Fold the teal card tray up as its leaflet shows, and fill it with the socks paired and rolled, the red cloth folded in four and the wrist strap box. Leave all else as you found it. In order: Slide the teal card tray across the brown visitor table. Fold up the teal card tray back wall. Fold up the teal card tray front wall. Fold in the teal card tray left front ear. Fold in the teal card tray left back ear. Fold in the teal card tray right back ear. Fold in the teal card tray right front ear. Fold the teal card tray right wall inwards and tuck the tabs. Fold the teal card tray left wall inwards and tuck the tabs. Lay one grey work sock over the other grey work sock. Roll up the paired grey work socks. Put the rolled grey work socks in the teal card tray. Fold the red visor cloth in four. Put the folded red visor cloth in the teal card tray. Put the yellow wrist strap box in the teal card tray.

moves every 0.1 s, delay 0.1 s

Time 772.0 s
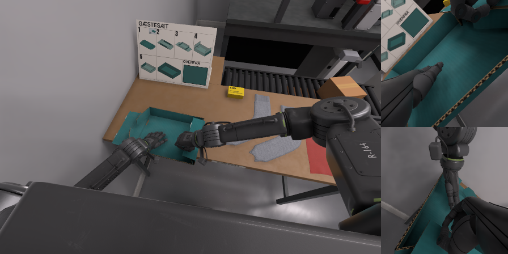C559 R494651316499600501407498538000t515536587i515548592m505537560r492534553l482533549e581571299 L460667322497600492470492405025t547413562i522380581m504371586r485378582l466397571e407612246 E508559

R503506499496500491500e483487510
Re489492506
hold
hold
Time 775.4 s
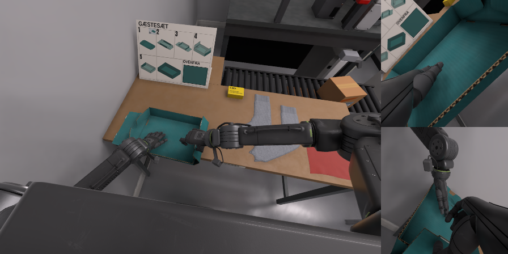C559 R500643316482598507409481536024t514512591i514560592m505537562r492534556l482533550e595574290 L460667322497600492470492405025t547413562i522380581m503371586r485378582l466397571e407612246 E508559

R512483520504495512500t500504499
R512487523503495511500 Lm501515514
R511489525503495510500
R510492526503495509500 Lm501514513
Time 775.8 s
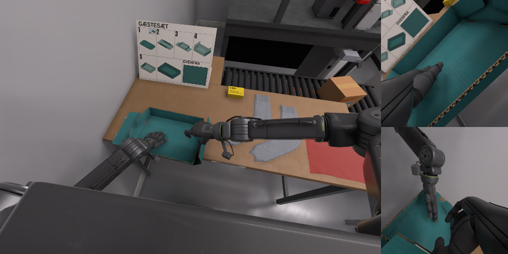C559 R504637322468594511411466530018t514518590i514560592m505537562r492534556l482533550e599568290 L460667322497600492470492405025t547413562i522380581m503371586r485378582l466397571e407612246 E508559

R507494519502496506500
R505497512 Lm501513512
R502498505
hold
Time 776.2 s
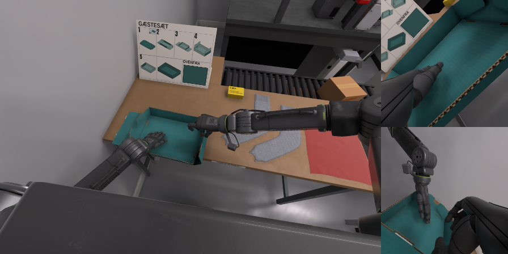C559 R506635328461591511412460526018t514518590i514560592m505537562r492534556l482533550e597562293 L460667322497600493471492405025t547413562i522380581m504371586r485378582l466397571e407612246 E508559

hold
Lm501514512
hold
Rt500498503i499503504m500500503
Rt500491510i500512511m499501517r500499511l501498505 Lm501514513
Rt500481514i501522513m498519536r499507532l501500522 Lm501515513
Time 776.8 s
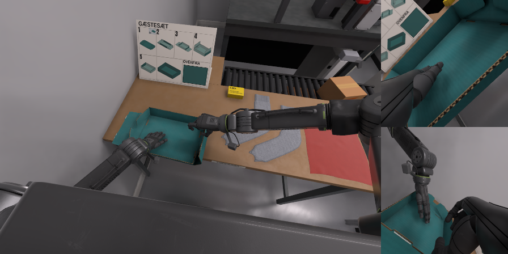C559 R506635328461591511412460526019t514518591i514561593m505536563r492534556l482533550e597561293 L460667322497600492471492405025t547413562i522380581m504371585r485378582l466397571e407612246 E508559

Rt499475510i502522508m498546538r497537545l498521539
Rt500481504i504516502m499546526r498551536l494546534
Rm500533508r499545516l493554514 Lm501515514
Rt499494498m500517500r500526501l496534499 Lm501514513
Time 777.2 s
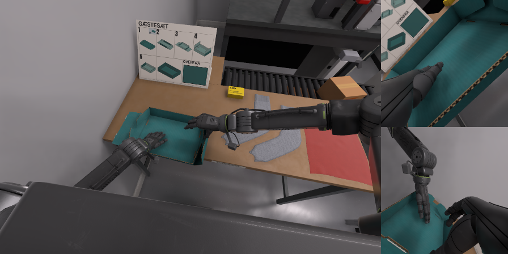C559 R506635328461591511412460526073t513494604i515587605m503573605r490562602l480550589e597561293 L460667322497600492471492405025t547413562i522380581m504371585r485378582l466397571e407612246 E508559

Rt499498499r500512498l499515494 Lm501515514
Rl500506497 Lm501515514
hold
hold
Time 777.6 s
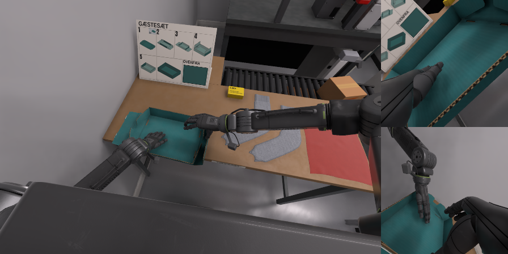C559 R506635328461591511412460526081t513489603i517587605m503589605r489589602l476586587e597561293 L460667322497600492471492405025t547413562i522380581m504371585r485378582l466397571e407612246 E508559

hold
hold
Lm501515513
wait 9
Lm501514513
hold
hold
hold
hold
hold
hold
hold
Lm501515514
hold
hold
hold
hold
hold
R504500499500500501500t500503501i500499500m500499500r500499500l500499501
R509499498501500502500t500512502i500493501m500493500r500494500l501495503 Lm501515513
R516498497501500504500t500517501i500489500m500488500r500488500l501491505
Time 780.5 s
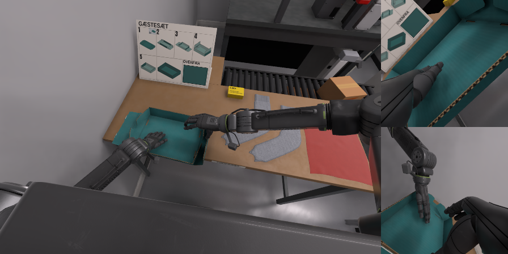C559 R506635328461591511412459526081t513491603i517585605m503589605r489589602l476588586e597561293 L460667322497600492471492405025t547413562i522380581m504371586r485378582l466397571e407612246 E508559

R522498497502500505500m500488500r500489500l501491504
R526498496502500506500t500511500m500488500r500489500l500491504
R527498496502500506500t500505500i501494499m500489500r500489500l500491502
R528500495501500506500t500504500i500495500m500495500r500495500l500492501
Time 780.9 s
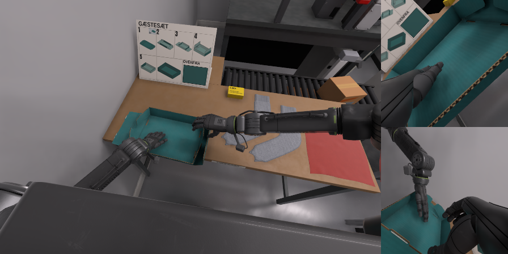C559 R512634328456589513415454525054t513508604i517575605m503574605r490575602l477577591e602561290 L460667322497600492471492405025t547413562i522380581m504371586r485378582l466397571e407612245 E508559

R528502495501500506500i500494500m500495500r500495500
R527506494502500506500t500504500i500499500m500499500
R526509494502500506500t500513499i500495500m500497500
R525512494502500506500t500503500i500498500m500499500
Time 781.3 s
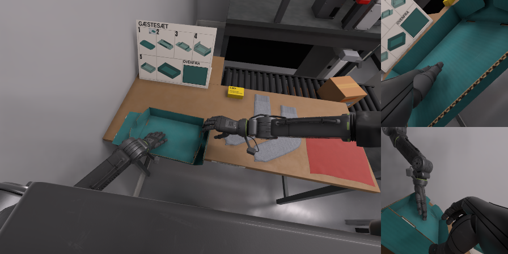C559 R521635326451586515418449524045t513512604i517570605m503569605r490569602l477570592e607561285 L460667322497600492471492405025t547413562i522380581m504371586r485378582l466397571e407612246 E508559

R523514494501500506500t500497500
R519517495501500504500
R514520495501500503500
R509521497
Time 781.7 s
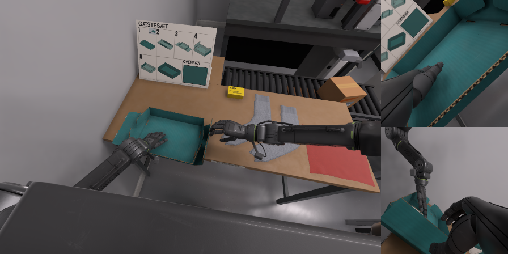C559 R527639325446583516421444523043t513512604i517567605m503568605r490569602l477570592e609564281 L460667322497600492471492405025t547413562i522380581m504371586r485378582l466397571e407612246 E508559

R504522498
R501519499
R500515500 Lm501514513
hold
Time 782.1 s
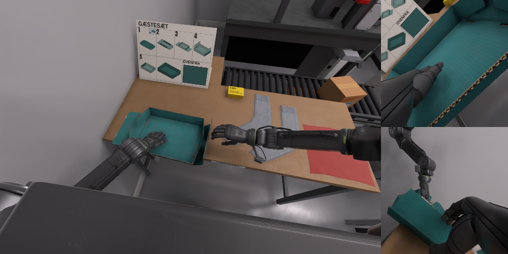C559 R529646324445582516422442523044t513511604i517567605m503568605r490569602l477570592e608568280 L460667322497600492471492405025t547413562i522380581m504371586r485378582l466397571e407612246 E508559

hold
hold
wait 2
R496502500
R491503502
